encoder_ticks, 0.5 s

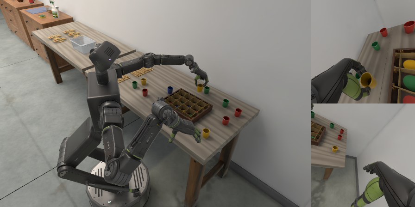R joints -15 86 60 115 91 -98 22, 349 -431 292, 0 0 -100, 100 0 0, 96, tips 15 -12 123, 21 106 124, 4 106 125, -13 107 122, -28 104 102. L joints 91 26 -88 46 85 -55 7, 714 217 114, 0 0 -100, -97 25 0, 36, tips 15 -18 124, 24 -71 126, 6 -69 125, -10 -42 59, -22 -41 54. Torso joints 337. Base. Camera 88 -1054 1012, 17 77 -62, 98 -22 0
1882,3027,2727,3362,3087,930,2302,96,15,-12,123,21,106,124,4,106,125,-13,107,122,-28,104,102,3080,2346,1048,2575,3012,1419,2126,36,15,-18,124,24,-71,126,6,-69,125,-10,-42,59,-22,-41,54,337,0,0,2048

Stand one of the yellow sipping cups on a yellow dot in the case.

1882,3028,2727,3362,3087,930,2303,96,15,-12,123,21,106,124,4,106,125,-13,107,122,-28,104,102,3094,2344,1056,2571,3014,1399,2121,21,15,-25,123,23,-66,125,6,-68,124,-11,-42,59,-21,-41,53,337,0,0,2048
